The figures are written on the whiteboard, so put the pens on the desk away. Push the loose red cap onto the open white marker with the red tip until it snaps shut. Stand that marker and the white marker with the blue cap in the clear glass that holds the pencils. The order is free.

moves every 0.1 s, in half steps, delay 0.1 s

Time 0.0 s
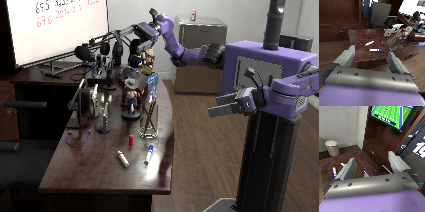C521 R477575623434526429426459553094e540611723 L552602523415540535537498593094e677553518

hold
R493508489498498501500 L498502499498502501500
R483520474492496502500 L495506497493504504497
R464538450486494504500 L491510496489506507500
R447554427481490507500 L490512494488508507497
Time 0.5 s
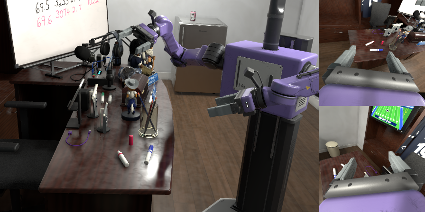C521 R474577619435523427426460554094e539611723 L551603523415539535539501592091e676554517

R439568411477488508500 L485518491484512510500
R435574405475486509500 L481524491479516514496
R439580402477484508500 L476530488474518517500
R445584401481482505494 L472534487470520520496
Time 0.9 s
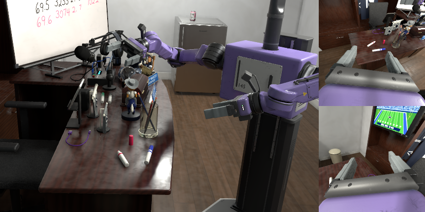C521 R463589604440510421424464553094e532610719 L548607522415537538546515588084e673559513

R455592400490478501500 L471536485466522521500
R467600399497474497493 L471536485466524521496
R483606405510470491500 L471536485464524522500
R498608414519468487494 L469536485464524522496
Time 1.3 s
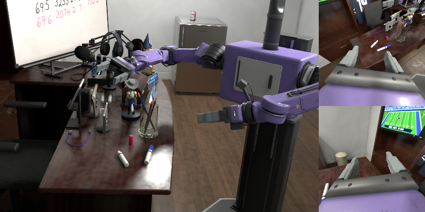C521 R457605587452508413416467543081e521603710 L543613519416535542553537576076e668567509

R511606425526466483500 L469538485464524522500
R522598434532468481494 L471538485466524521497
R527590445535470482500e457376408 L471538485467524523500
R530582457537472482494 L471538485467524523496
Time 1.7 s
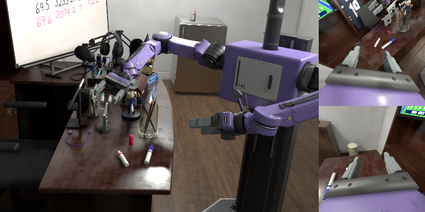C521 R460622575471526408407470521069e511583697 L538619517418533547557558558069e661575507

R533576462537472482500 L471538485465524524500
R536572465539472481494 L472538487464524522496
R537570467539472481500 L471538485464524522500
R539570469539472481495 L471538485466524521496
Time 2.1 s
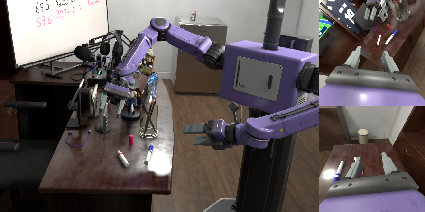C521 R466635569490548413402479499057e508566679 L533626514421533552555576536061e654582506

R539570469537472482500 L471538485466522521500
R539568469537472482496 L472536487468522521500
R536564474535474484500 L477530490474518517500
R531556477529476486500 L483522492480512511500
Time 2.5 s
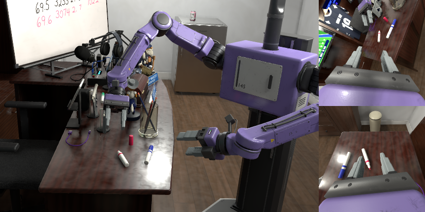C521 R472646563509565425402491480048e509560657 L528632512424533556548587514057e646588507

R526544483524482489500 L490514494486508508500
R517530487516486491500 L493508496489506507497
R511516493511492495500 L493508498491506506500
R505508497505496497497 L493510498491506505500
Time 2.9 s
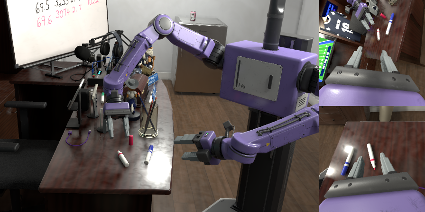C521 R476653561520573434404500470048e509562646 L527634511425534557544589505054e643590508

R502502499502498499497 L495508497493504504500
R501502502500500500500
R500500500
L500500500
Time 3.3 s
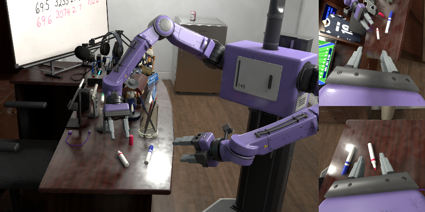C521 R476653560520573435405500470045e510562646 L526635511426534557543590501054e642591508

hold
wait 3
R503520497
R504540491
R507560486
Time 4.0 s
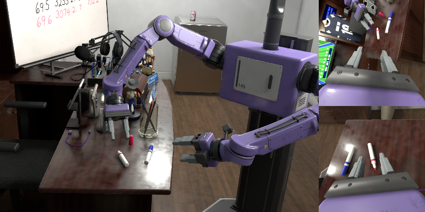C521 R476656560521573435405500470045e509564645 L526635511426534557543590501054e641591508

R506566482
R506564484
R507554488
R504534493
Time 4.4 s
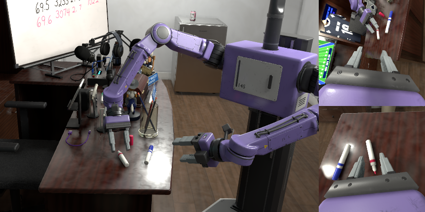C521 R477666557521573435405500470045e507571641 L526635510426534557543590501054e642591508

hold
hold
R500502500
hold
hold
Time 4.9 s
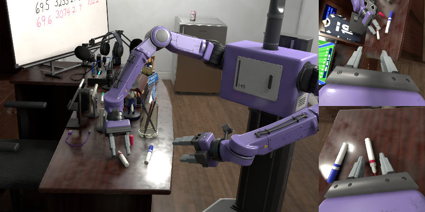C521 R477668557520573435405500470045e507572641 L526635511426534557543590501054e642591508

R500500500500500500460
R501500502500500500460
R501498502500500500460
R500498500500500500483
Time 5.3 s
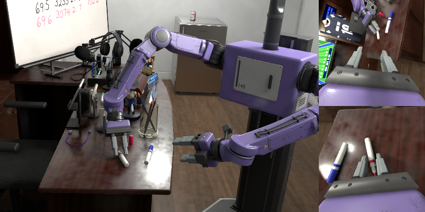C521 R477669557520573435405500470016e507573641 L526635511426534557543590501054e642591508

hold
R500500500
R500488500500504500500 L498500501
R498466501500514500500 L496502501498502501500
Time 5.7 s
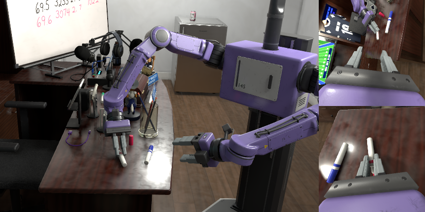C521 R477668557520573435405500470016e507573641 L526635511426534557543590501054e642591508

R499440496500526500500 L494506502497504503500
R504420491500536500500 L494508500493504504500
R516420481500542500500 L492510500493504504497
R529432469500544500500 L490510501491506506500
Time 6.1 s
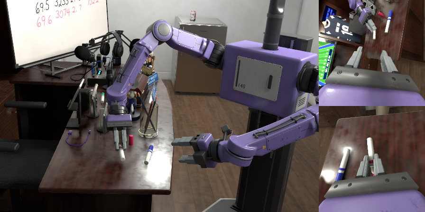C521 R477659556510573433401500485016e510561644 L525636511426535558542591498054e640592509

R546452457500546500500 L486514502489508507500
R560468445500546500500 L484516500488508507500
R570480438500546500500 L482518501488508507500
R578486434500546500500 L484518500488508507500
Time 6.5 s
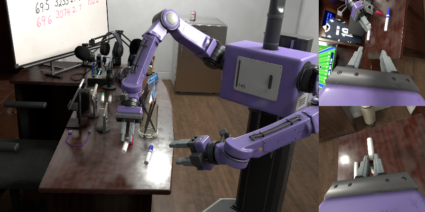C521 R484651550494573432400500508016e515554642 L523638511427535559538592492051e637594510

R581490431500546500500 L484518500488508507497
R581492431501546502500e544490430 L484518500488508507500
R583492432500546500500e557488419 L484516500489508507500
R581492433500546500500 L485512500489506507500
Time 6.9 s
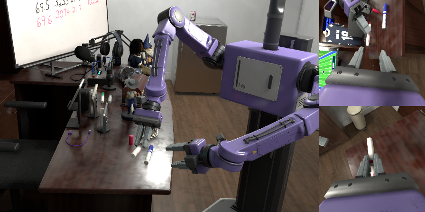C521 R498649537474573437407500538016e523551630 L520642511429537560533593483048e631598513

R576492436500542500500 L490510501493504506500
R568494445501538502500 L492508500493504504500
R553494457500530500500 L494506500
R540496471500522500500 L494506500496502501500
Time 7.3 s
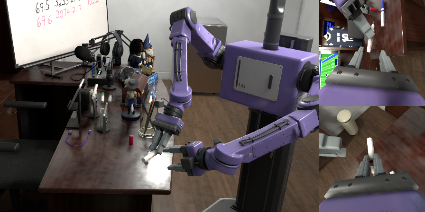C521 R510648527461573444418500557016e533550619 L518643511430537561530593478048e629599514

R524496481 L496504501497502503500
R512498493500506500500
hold
hold
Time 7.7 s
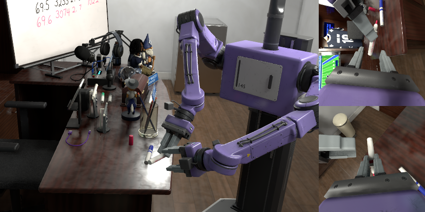C521 R515647523456573449424500565016e538550614 L517644511430537561528593476048e627600515

hold
L487506512
L473512524
L462520535500502500500
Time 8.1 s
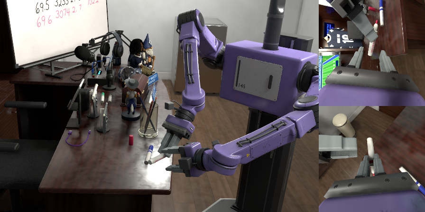C521 R515647523455573449424500565016e538550614 L516645512430537561528593476048e626600516

L456522539
L460520536
L467518530
L478510518
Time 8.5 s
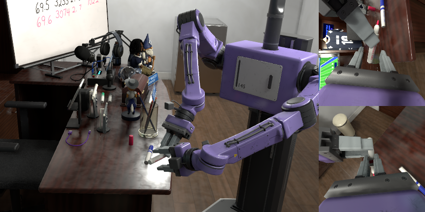C521 R515647523456573449424500565016e538550614 L509648518430537562528593475048e619604521

hold
hold
L500500500500500500460
L500500500500500500460
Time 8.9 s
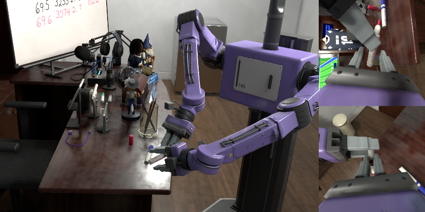C521 R515647523456573449424500565016e538550614 L507649519430537561528593475048e617604523

R500500500 L500500500500500500460
L500500500500500500483
hold
hold
R500500500500500500520
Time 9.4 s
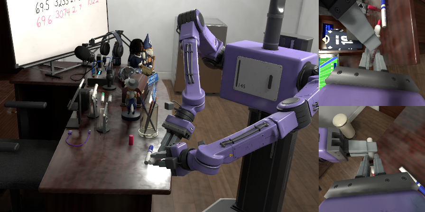C521 R515647523455573448424500565016e538550614 L507649519430537561528593476017e617605523

hold
hold
hold
R505486505
R514462515
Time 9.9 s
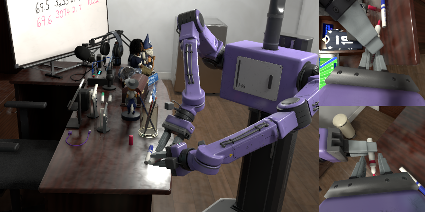C521 R515647523455573449424500565036e538550614 L507649519430537561528593475017e617605523

R515440533499506502500
R511430557499516504500e529440546
R495442574498528507500e534444543
R477468578498538509500e534460526
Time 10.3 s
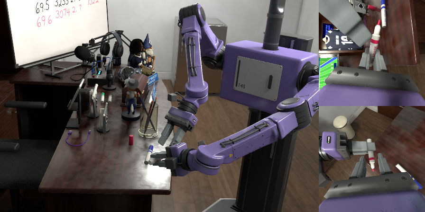C521 R517638529452572450427499569036e542541621 L507649519430537562528593475017e617605523

R463496578498544509503e529478507 L500500500508494492500
R454514576498546509500e525490493 L499500498522488480500
R452520577499548511500 L499500498544476461500
R454520576499548511500 L500500500565464441500
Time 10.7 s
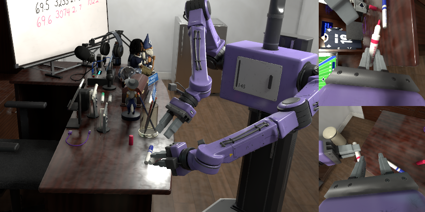C521 R511637542438569463447498584039e546539621 L507649519430537561535592483017e617604522

R456520576499548511500 L501500502582456428500
R456520576499548511500 L501500502591452422500
R454520576499548511503 L500500500594450419500
R456520576499548511500 L500498500594450419500
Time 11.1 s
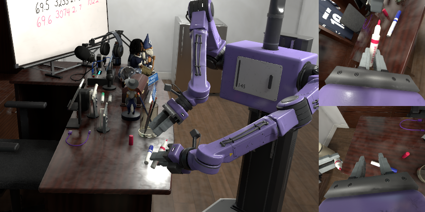C521 R504640555426564481472496596039e548540618 L507649519430537561566566535017e617603523

R457520578497546511500e506516478 L500500500586454425500
R459520577497546511500 L500500500570462438500
R459520577499546511500 L500500500550474456500
R460520577499548511500
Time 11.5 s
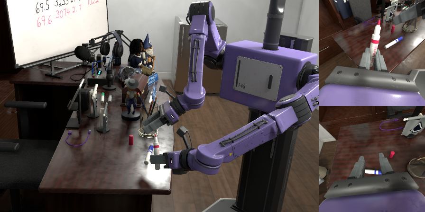C521 R496643568420559501499497600042e548543615 L507649519430537561569511572017e616602523

R461520572499544511503 L500500500512494491500
R466518565498540509500
R473514553498532507500
R481510538499524504500
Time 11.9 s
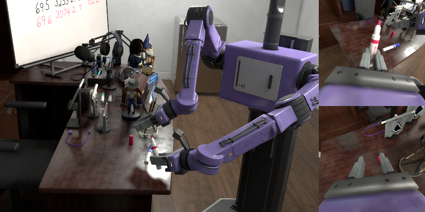C521 R490647580419555521525498597045e545546613 L507649519430537561566500575017e616602523

R487506528499518504500
R491506521501514502500
R494504516501510502500
hold
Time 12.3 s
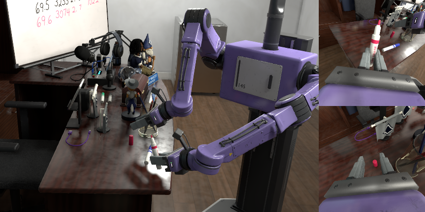C521 R487648585421553530535499594045e544548612 L507649519430537561566500575017e616602523

hold
hold
hold
R494518502
R487538506e493526483
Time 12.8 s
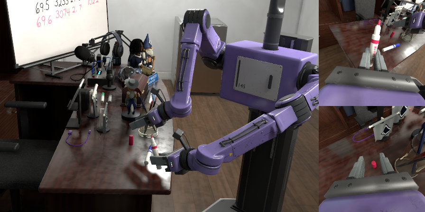C521 R487648586421553531536499593045e543549612 L507649519430537561566500575017e616602523

R481558507
R481566507
R483562507
R488552507
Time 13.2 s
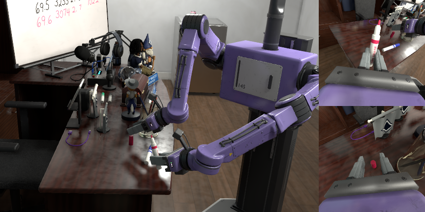C521 R484658587421553531537499593045e541556608 L507649519430537561566500575017e616602523

R491532505
R495516503
hold
hold
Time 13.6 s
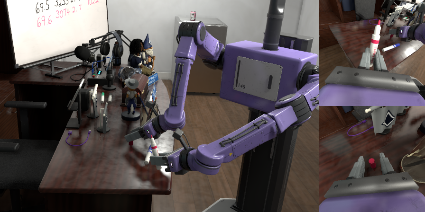C521 R483663587421553531536499593045e539559606 L507649519430537561566500575017e616602523

hold
R500500500498500501460
R500500500498500501460
R500500500500500500469
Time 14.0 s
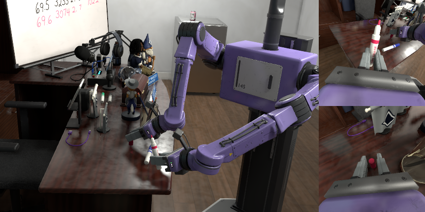C521 R483663587421553531536500593017e539559607 L507649519430537561566500575017e616602523

hold
R501486496500496500500
R503464489496490499500
R503432481491482496500
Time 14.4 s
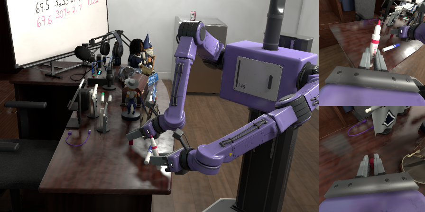C521 R482662587421553530535500594017e539559607 L507649519430537561566500575017e616602523

R505404474488474495500
R507384465486468493500e526400576
R509378456486462493500
R512380443486460493500
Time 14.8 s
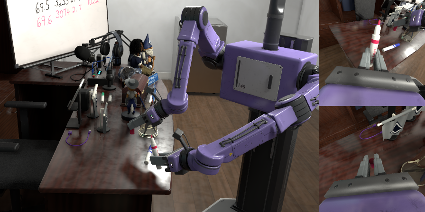C521 R483646582419557514521506598017e542546615 L507649519430537561566500575017e616602523

R515388426484458494500
R521400408483458492500
R525416392483458492500
R528430381483460492500e497490528
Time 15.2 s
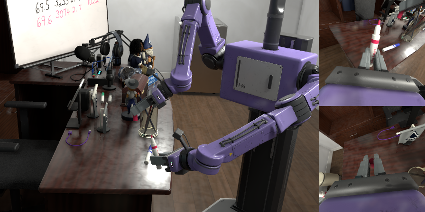C521 R486628569421561489497514599017e545534630 L507649520430537561566500575017e616602523

R532444371484460494500
R535454367484460494500
R536462362484460494500
R535468367484462494500
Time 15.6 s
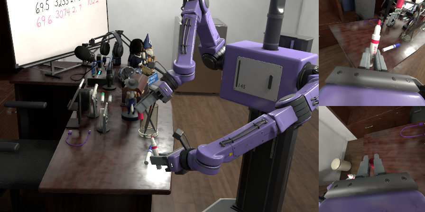C521 R492617545430562463473525593017e542534632 L507649519430537561566500575017e616602523

R534476371484464494500e479528466
R533494392486472495500
R529522422491482496500
R524534456495490497500
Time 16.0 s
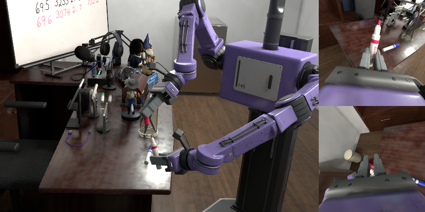C521 R498615526440560447458532585017e539539626 L507649519430537561566500575017e616602523

R511528480
R505514495
hold
hold
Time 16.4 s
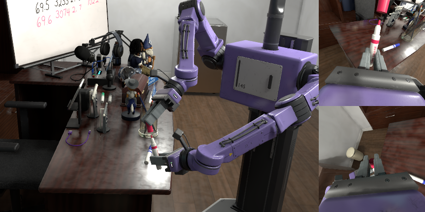C521 R499619523441560446457533584017e539541624 L507649519430537561566500575017e616602523

hold
R503514497
R507528494
R510536491
R510536491
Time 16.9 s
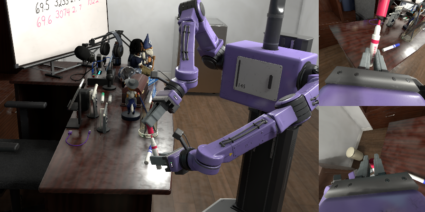C521 R500622523441560446457533584017e539542622 L507649520430537561566500575017e616602523

R510534491
R509530494
R509528494
R509526494
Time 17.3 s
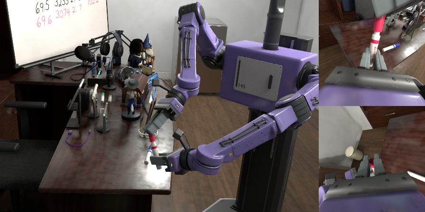C521 R501627521441560446457533584017e539544619 L507649519430537561566500575017e616602523

R509524494
R509526494e508512483
R509528494
R509528494
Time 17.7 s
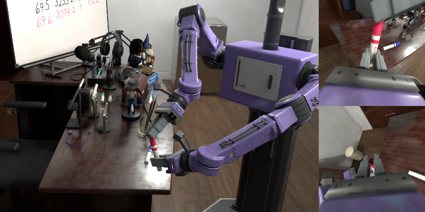C521 R502630520440559446457534584017e540546617 L508651519431538561566499575017e616602523

R509528494
R509528494
R509528495
R509528495
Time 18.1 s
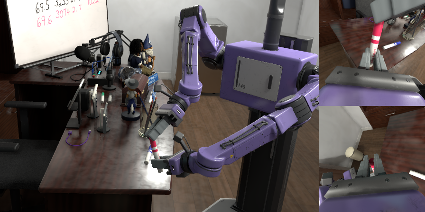C521 R502631520440559446457534584017e540547616 L508652518431539561565499576017e616602523

hold
hold
hold
R506512498
R502502501
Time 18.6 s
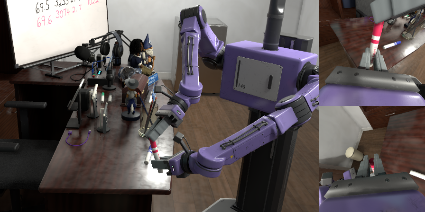C521 R503631520440559446457534584017e540547616 L509652518431539561565499576017e616603523

R499492504
R497488505
R497488505
R499488502
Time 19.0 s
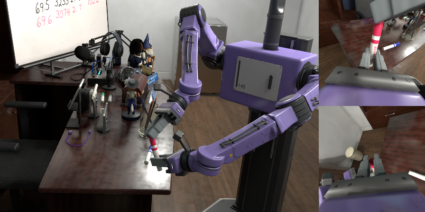C521 R502629521440559446457534584017e540545618 L508650519430538561566499575017e616602523

hold
hold
hold
R501498502
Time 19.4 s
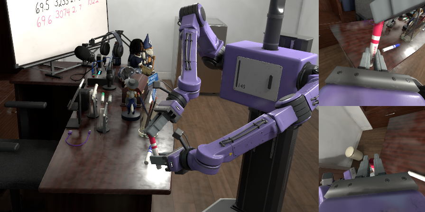C521 R502628521441560446457533584017e539545618 L507649519430537561566499575017e616602523

hold
hold
L500502500498500501530
hold
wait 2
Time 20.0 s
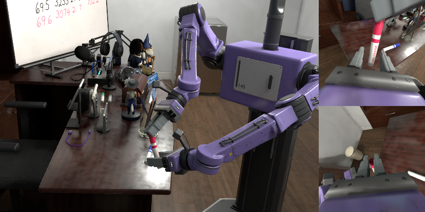C521 R502628521441560446457534584017e539545619 L507649519430537561566500575047e616601523

R495492503502506499500 L512494491499500498500
R487478512504514501500 L531484475497500497500
R477458523508526500500 L554470453494500493500
R472446534510534499500 L574458437494500491500e566446451
R472442549512542499500 L588446425491500490500e574442451
